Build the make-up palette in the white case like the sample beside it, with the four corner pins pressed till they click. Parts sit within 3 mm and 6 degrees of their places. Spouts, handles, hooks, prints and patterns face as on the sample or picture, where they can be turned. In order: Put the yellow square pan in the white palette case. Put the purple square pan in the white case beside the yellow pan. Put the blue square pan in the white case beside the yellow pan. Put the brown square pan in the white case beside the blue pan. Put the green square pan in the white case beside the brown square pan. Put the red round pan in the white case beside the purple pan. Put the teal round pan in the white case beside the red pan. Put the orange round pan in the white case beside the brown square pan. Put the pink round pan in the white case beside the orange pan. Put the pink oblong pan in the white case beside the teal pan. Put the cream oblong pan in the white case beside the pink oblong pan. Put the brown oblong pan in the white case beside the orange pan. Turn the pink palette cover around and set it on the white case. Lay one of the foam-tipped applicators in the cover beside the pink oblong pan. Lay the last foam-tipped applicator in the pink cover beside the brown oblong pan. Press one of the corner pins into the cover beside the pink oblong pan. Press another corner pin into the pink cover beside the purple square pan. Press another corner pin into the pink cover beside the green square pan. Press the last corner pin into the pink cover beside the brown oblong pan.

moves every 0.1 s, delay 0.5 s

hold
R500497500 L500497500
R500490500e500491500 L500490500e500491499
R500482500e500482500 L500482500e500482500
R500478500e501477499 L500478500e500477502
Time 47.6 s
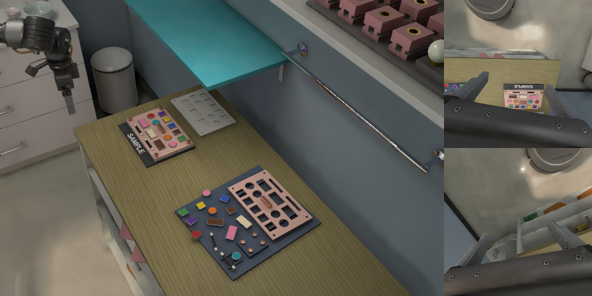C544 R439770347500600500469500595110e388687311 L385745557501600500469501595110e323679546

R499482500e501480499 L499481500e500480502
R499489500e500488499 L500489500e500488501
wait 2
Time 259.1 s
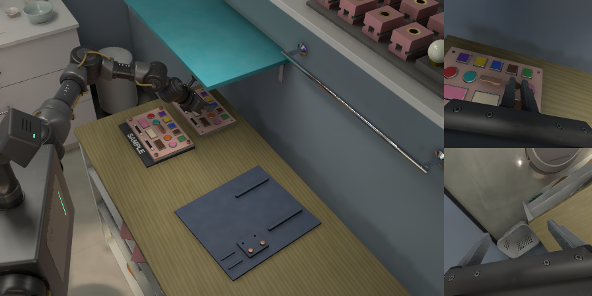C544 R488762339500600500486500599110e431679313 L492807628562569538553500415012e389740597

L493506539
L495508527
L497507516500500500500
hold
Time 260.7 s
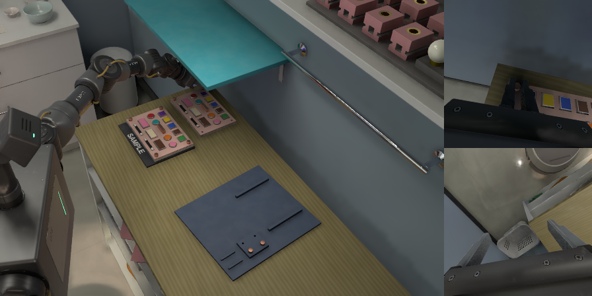C544 R488762339500600500486500599110e431679313 L484813669563568538551500414012e403746594

L502512501
hold
hold
hold
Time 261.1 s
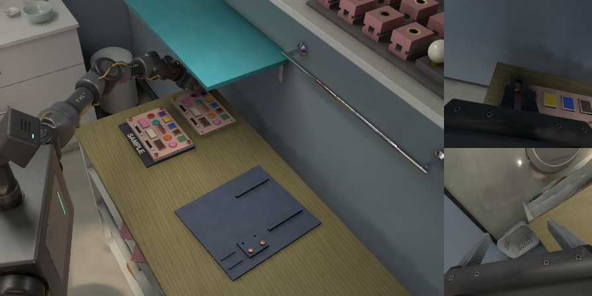C544 R488762338500600500486500599110e431679313 L484815669563567538551501414012e404748593

L501507501
L500504500
L500501500
L500499500
hold
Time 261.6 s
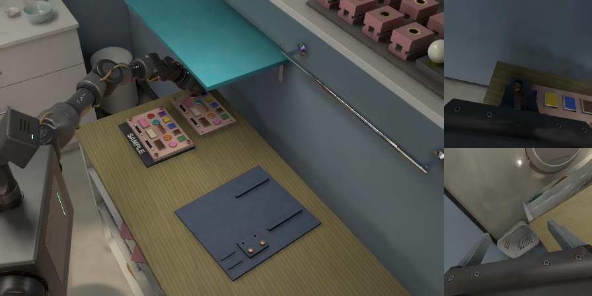C544 R487762338500600500486500599110e432679313 L484816669563567538551501414012e405750593

hold
L500499500500500500510
L500499500500500500509
hold
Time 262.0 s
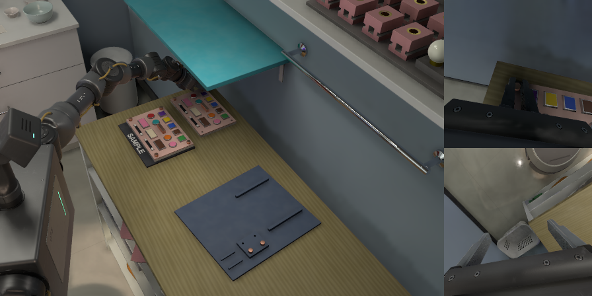C544 R488762339500600500486500599110e431679313 L484816669563568538551501414012e404749593

hold
L500499500
L500493500
L500488498499500499500
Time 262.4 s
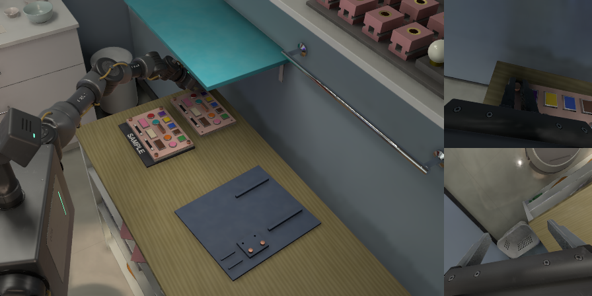C544 R488762339500600500486500599110e431679313 L484816669562568538551501414012e405748593

L502489490
L503493481500501500504
L507496469
L508497459500502500500
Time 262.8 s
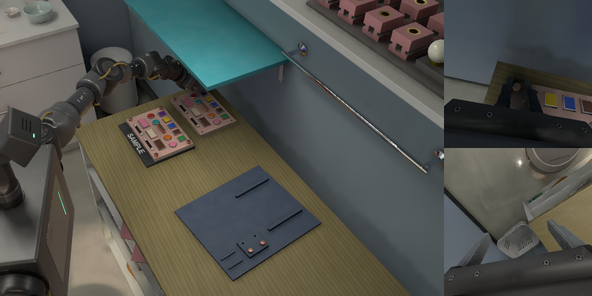C544 R488762339500600500486500599110e431679313 L484815669562568538551501414021e405748593

L511496449
L512495444500502500500
L513495441500502500500
L513496441500502500500
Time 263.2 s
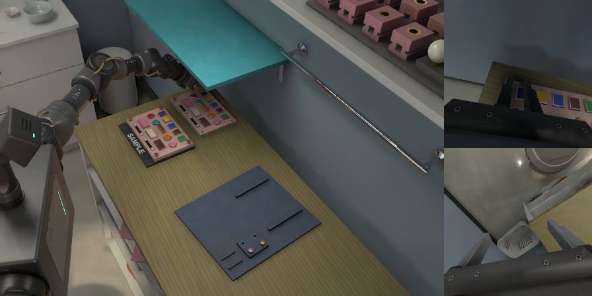C544 R488762339500600500486500599110e431679313 L485811664563568537551500414021e401744595

L513496441499502500500
L513496442499502500500
L513498441499502500500
L513499441500502500500
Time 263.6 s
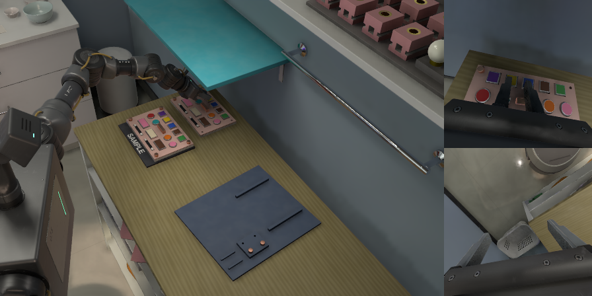C544 R488762339500600500486500599110e431679313 L489810645564568536549501413025e391741597

L513500441500502500500
L513500442500502500500e524493496
L513500441500502500500
L513499442500502500500
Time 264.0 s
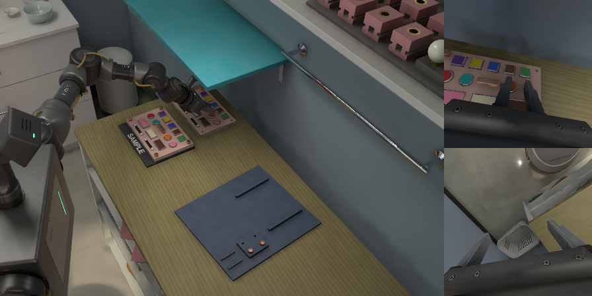C544 R488762339500600500486500599110e431679313 L494808621565568535547500412025e389741597

L512500441500502501500
L513500441499502501500
L513500443500502500500e544492483
L513500443500502500500e549491479
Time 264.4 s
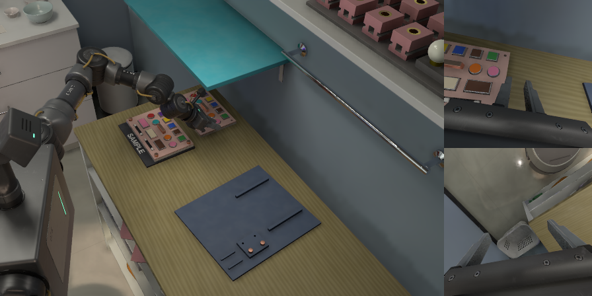C544 R488762339500600500486500599110e431679313 L499808598566568533545500411025e395740596

L513500442500502500500e552491474
L513500441e555491467
L512500442500502500500e555491463
L512500442
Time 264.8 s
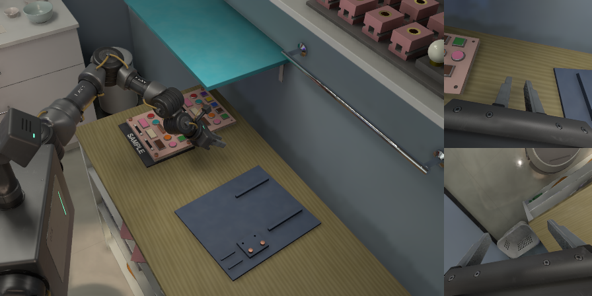C544 R488762339500600500486500599110e431679313 L503808577566568531543500410025e409737592

L512499443500501500500
L513500441500501500500e549492447
L513500442500502501500e545483441
L513500442e541475434
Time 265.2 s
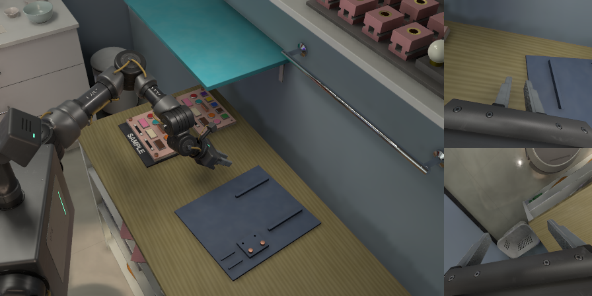C544 R488762339500600500486500599110e431679313 L508808551567568530540500409025e429734582

L512499443500501500500e535480434
L512500442500501500500e529485434
L512502443500502500500e523491435
L513502443e518496439
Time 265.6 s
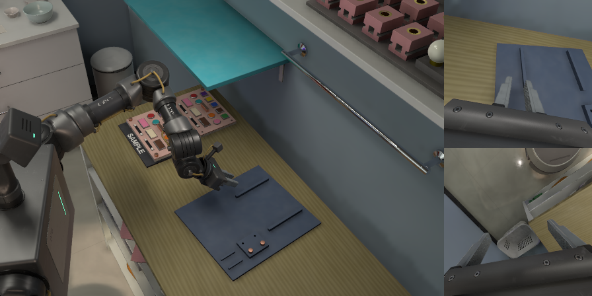C544 R488762339500600500486500599110e431679313 L513808528568568528538500408025e449731563

L512503442500502500500e514501442
L512503442e509496442
L510502448500502500500e505496448
L509501456e503501458
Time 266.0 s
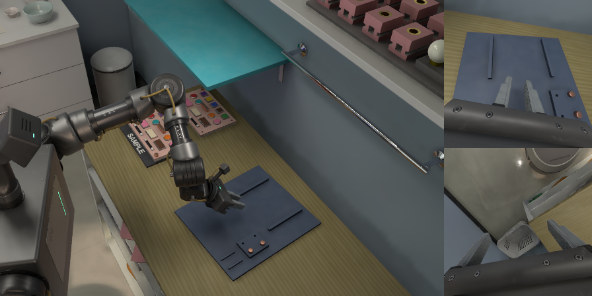C544 R488762339500600500486500599110e431679313 L518808505568568527536500407025e464723537

L506502469500501500500e502506472
L505501479e501505481
L503500489499501500500e500501492
hold
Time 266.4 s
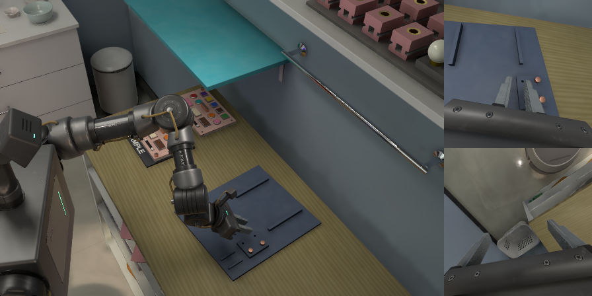C544 R488762339500600500486500599110e431679313 L523810482569568525534500406025e469722513

hold
hold
hold
hold
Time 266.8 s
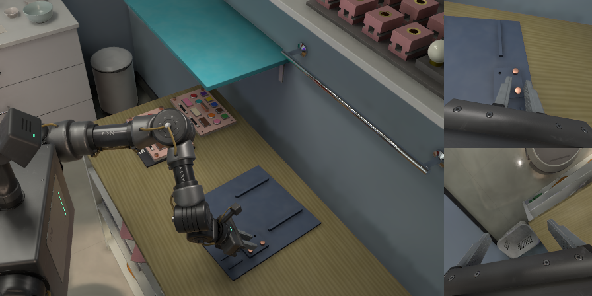C544 R488762339500600500486500599110e431679313 L525810470569568524533500406025e470723499

L499505500
L499509500
L499513500
L500513500
L500511500
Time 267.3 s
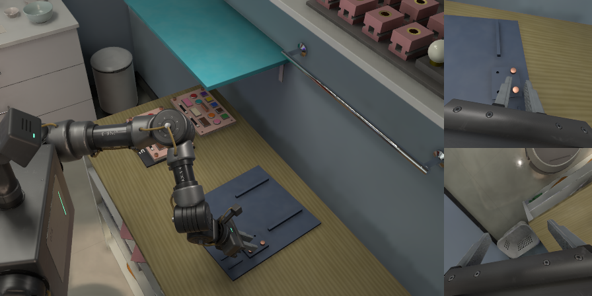C544 R488762339500600500486500599110e431679313 L525810470569568524532500405025e470723499

L500507500
L499504500
hold
hold
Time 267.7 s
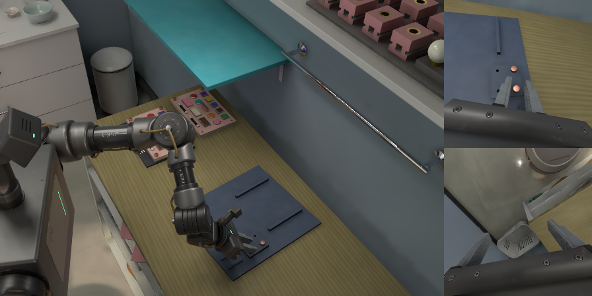C544 R488762339500600500486500599110e431679313 L525813470569568523532500405025e470725499

L500500500500500500475
hold
hold
hold
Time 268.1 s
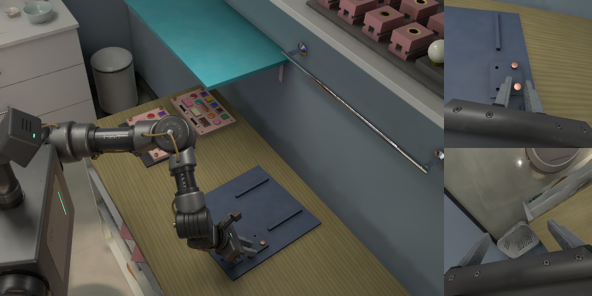C544 R488762339500600500486500599110e431679313 L525816469569568523532500405025e471728498

L500499500
L500493500
L500486502
L499482509500501500500
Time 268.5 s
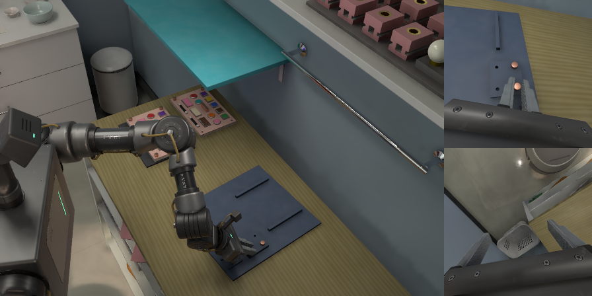C544 R488762339500600500486500599110e431679313 L525816469569568523532500405013e471728498

L498483519500502500500
L497489532500503500500
L497496542500503500500
L496500550500503500500e492492551
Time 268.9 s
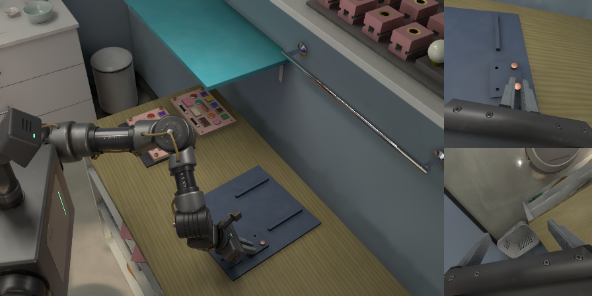C544 R488762339500600500486500599110e431679313 L525815469569568523532500405012e471727498

L495501555500503500500e488499562
L494500557500503500500e483506570
L495501558500503500500e477506571
L495501557500503500500e471509570
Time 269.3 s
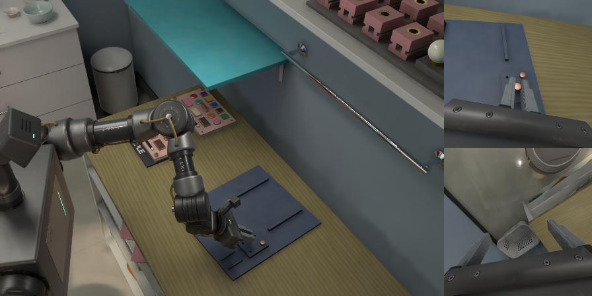C544 R488762339500600500486500599110e431679313 L524809478570568522530500404012e470722507

L495501557500503500500e465513570
L495500557500503500500e460515567
L495500557500504500500e456512561
L495500556500504500500e451516557
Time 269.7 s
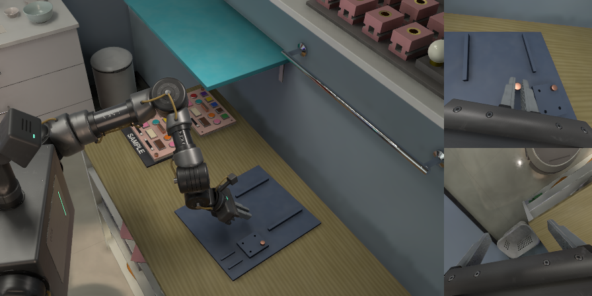C544 R488762339500600500486500599110e431679313 L523809497570568519526500404012e465721530

L494501557500504500500
L495501558500503500500
L495500557500503500500
L495500557500503500500
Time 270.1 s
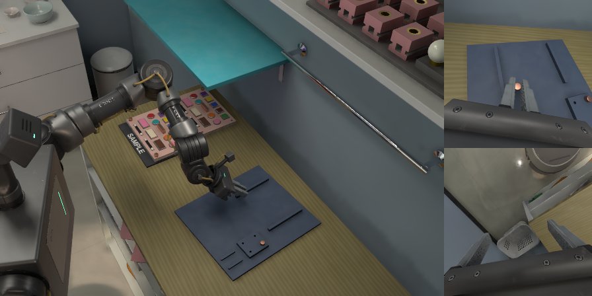C544 R488762339500600500486500599110e431679313 L521810523571568516522500402012e453726558

L495500557500504499500
L495501557500504499500
L495501558500503500500
L495500557500503500500
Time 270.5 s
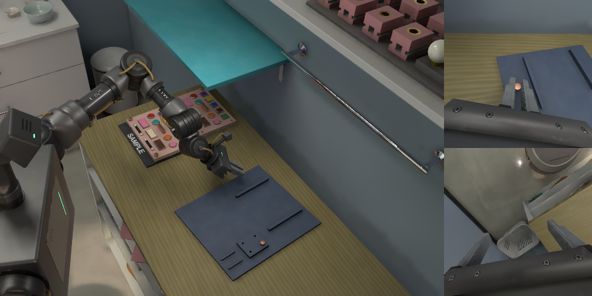C544 R488762339500600500486500599110e431679313 L519810546572569513517500402012e434731578

L495500556500503500500
L495500557500503500500
L495501557500503500500
L495501558500503500500
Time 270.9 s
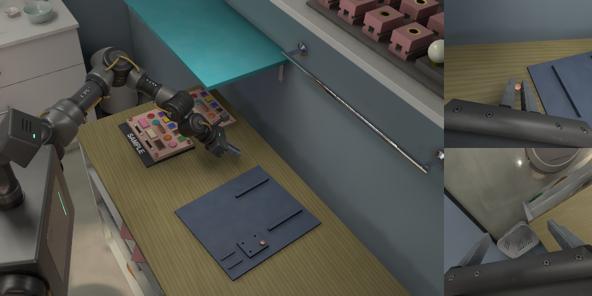C544 R488762339500600500486500599110e431679313 L518810568573568509512500401012e418735588

L495500556500503499500
L495500550500503500500
L496500542500503500500
L498503531
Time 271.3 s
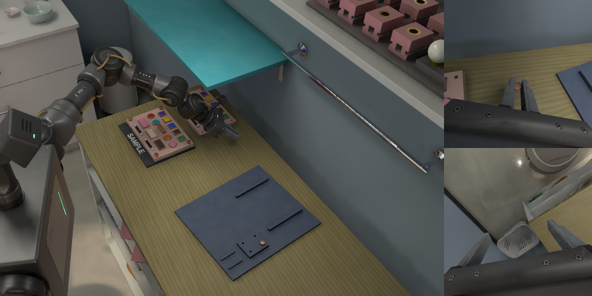C544 R488762339500600500486500599110e431679313 L516810591573568506508500400012e408738592

L498506522501501500500
L500504511
hold
hold
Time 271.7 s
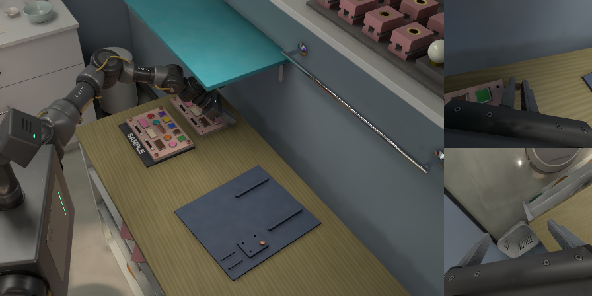C544 R488762339500600500486500599110e431679313 L514811610573568503504500400012e406740593

hold
hold
L500501500
L500503500499500500500
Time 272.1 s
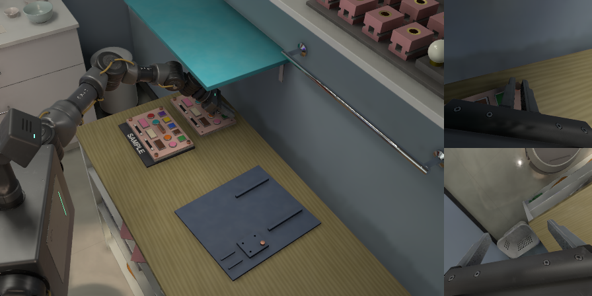C544 R488762339500600500486500599110e431679313 L514812620573568501502500400012e409742592

L501505500
L501506500
L500508500
L499509500
L500508500
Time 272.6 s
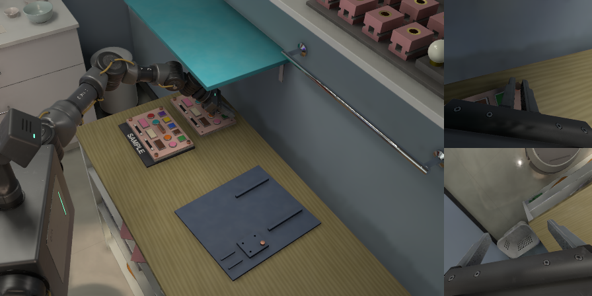C544 R488762339500600500486500599110e431679313 L514812620573568502502500400012e409742592

L501509500
L502512500
L502513500
L502512500
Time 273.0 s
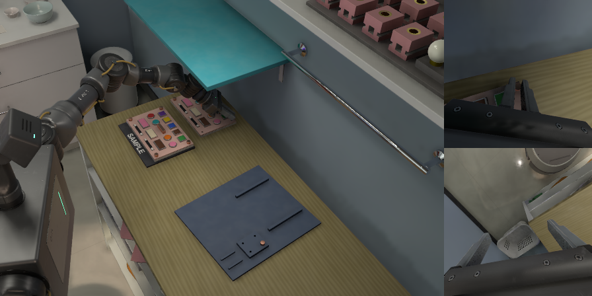C544 R488762339500600500486500599110e431679313 L514815620573568501502499400012e410743592

hold
hold
L502509500
hold
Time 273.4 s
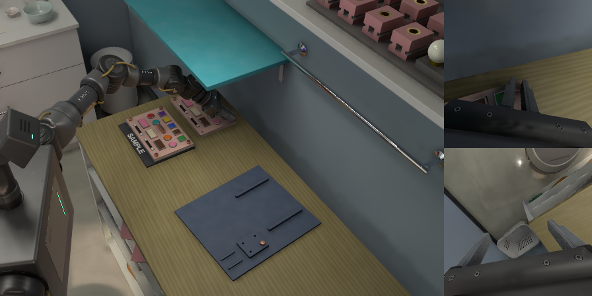C544 R487762338500600500486500599110e431679313 L514816620574567501502500400012e410745591

L502507500
L501505500
L500502500
L500500499
L500499499
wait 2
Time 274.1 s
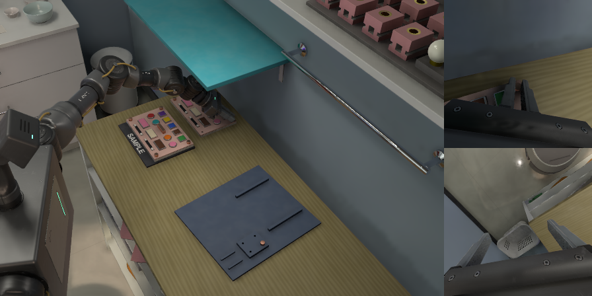C544 R487762338500600500486500599110e431679313 L514817620574568501502500400012e411745591

hold
L501498499500501500510
L500498499500501500508
L500499500
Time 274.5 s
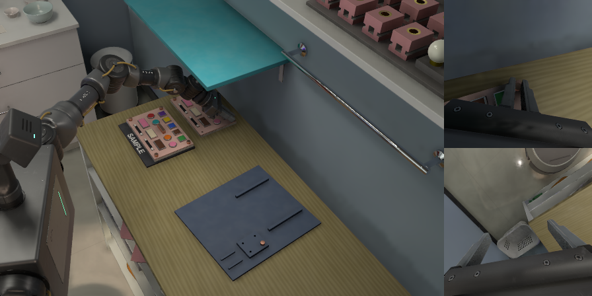C544 R488762339500600500486500599110e431679313 L514817620573568501502500400012e410744591

hold
L500500500
L500493500
L500487498
L501486491
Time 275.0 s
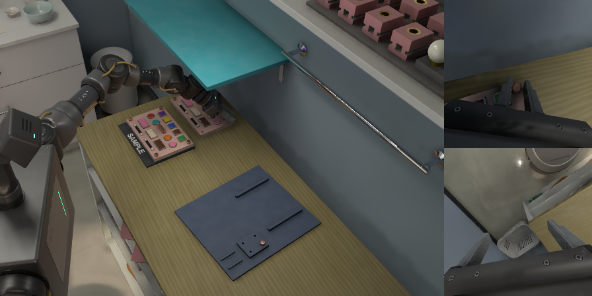C544 R488762339500600500486500599110e431679313 L514816620573568501501500400020e411744591

L502490481500500500505e494490501
L505494468e495491502
L507496458e495492502
L508495448e497495501
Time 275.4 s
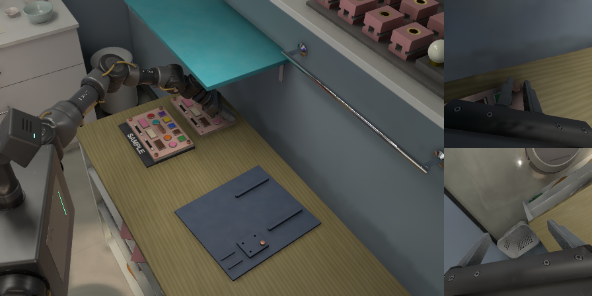C544 R488762339500600500486500599110e431679313 L514816620573568501501500400020e410744591

L508495444e502494499
L509495441e508493497
L509496441500500500500
L509497440
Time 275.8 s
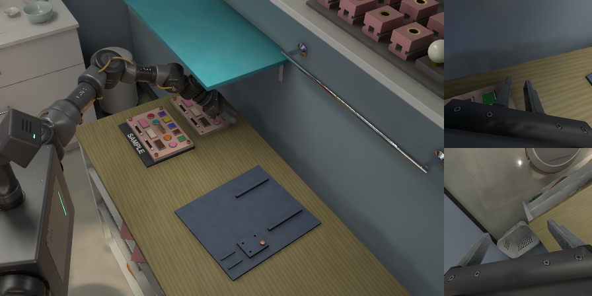C544 R488762339500600500486500599110e431679313 L515811611573568501501500400025e408740592

L509498441
L509500441
L509500441e529496487
L509500441500500502500e535492482
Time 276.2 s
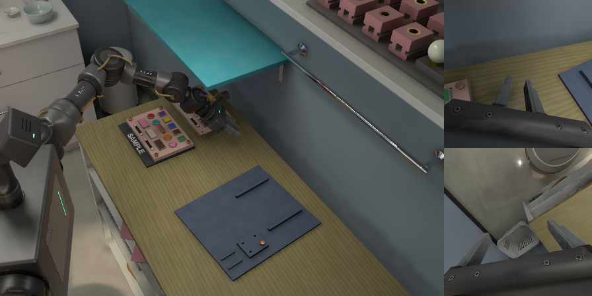C544 R488762339500600500486500599110e431679313 L518809589573568501501500400025e409738592

L509500441500499504500e541488476
L509500441500499506500
L509499441500499506500
L509500442500499507500
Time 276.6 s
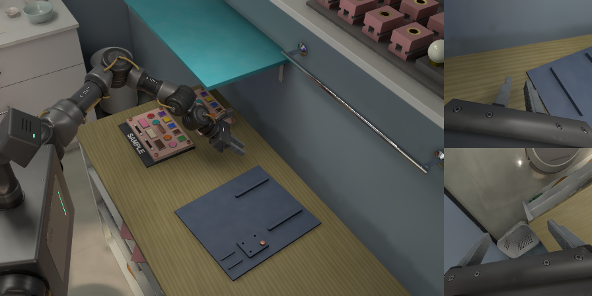C544 R488762339500600500486500599110e431679313 L522809565573568501502500400025e416737589

L509500441500499507500
L509500441500499506500e542491455
L509500440500499506500e539489451
L509500441500499506500
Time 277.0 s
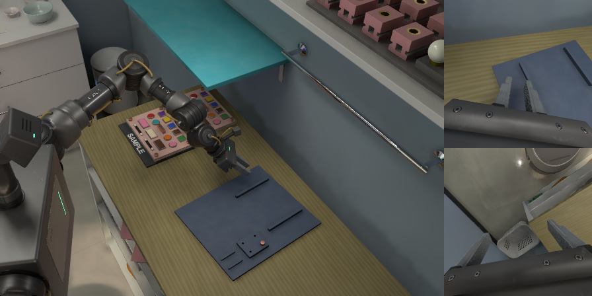C544 R488762339500600500486500599110e431679313 L525809541569572502503500400025e431733580

L509501441500499506500
L509502441499499506500
L508503442499499506500
L507504448500499507500
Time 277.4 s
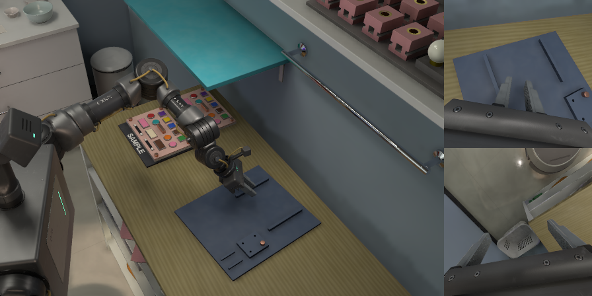C544 R488762339500600500486500599110e431679313 L528809518563578503504500400025e448729564

L506503456500499506500
L505502467500499505500
L503501477499500504500
L502500489
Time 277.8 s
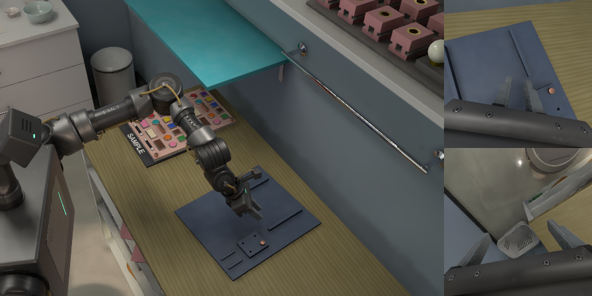C544 R488762339500600500486500599110e431679313 L532809494556583503505500400025e462727543

hold
hold
hold
L500505500
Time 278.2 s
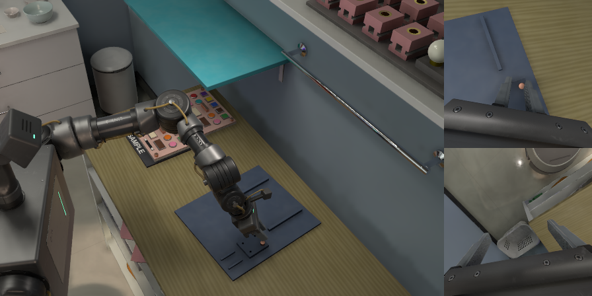C544 R488762339500600500486500599110e431679313 L534811478549587504507500400025e468729525

L500509500e501503498
L500513500
L500512500
L500511500
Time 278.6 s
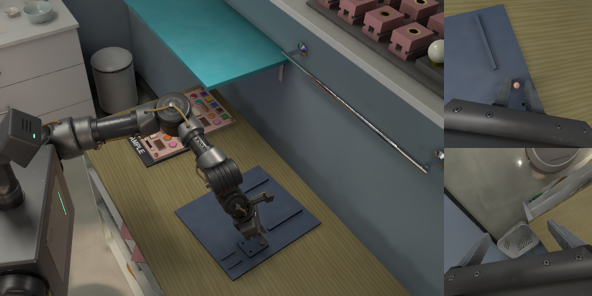C544 R488762339500600500486500599110e431679313 L534811476548588503506500400025e469729522

L500507500
L500504500
hold
hold
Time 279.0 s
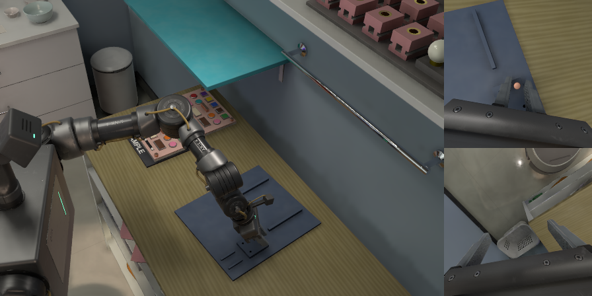C544 R488762339500600500486500599110e431679313 L534814476548588503506500400025e469730521

L500500500500500500475
hold
hold
hold
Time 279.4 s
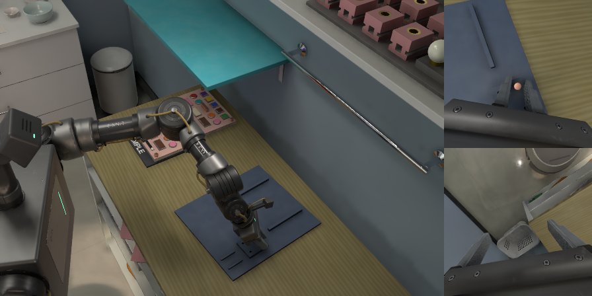C544 R488762339500600500486500599110e431679313 L534817476548588503506500400025e470732521

L499498500
L499493500
L499487502
L497487509500499500500
L493490519500498500500
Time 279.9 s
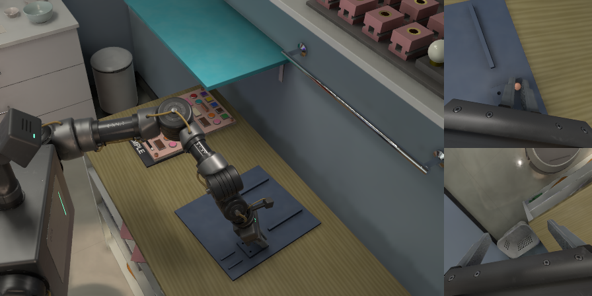C544 R488762339500600500486500599110e431679313 L535817476548588503506500400012e470732521

L488494531500498500500
L484497541500498500500
L480498550500498500500
L479497555500497500500e479494548
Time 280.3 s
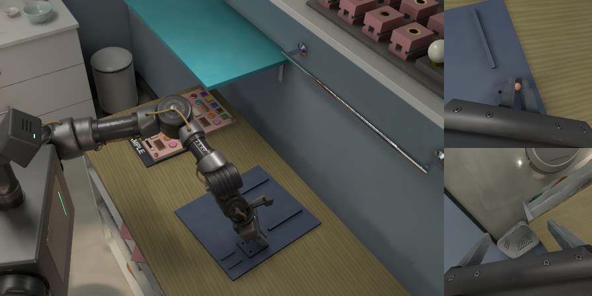C544 R488762339500600500486500599110e431679313 L534814476548588503506500400012e469731521

L478497557e475493549
L477498557500497501500e472495548
L477500556e469498547
L478500557500497500500
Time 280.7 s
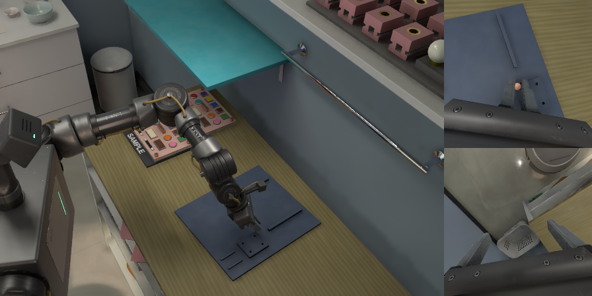C544 R488762339500600500486500599110e431679313 L529812489548588504509500400012e466728532

L477500558
L477500557500497500500
L477500557
L478500557500497501500
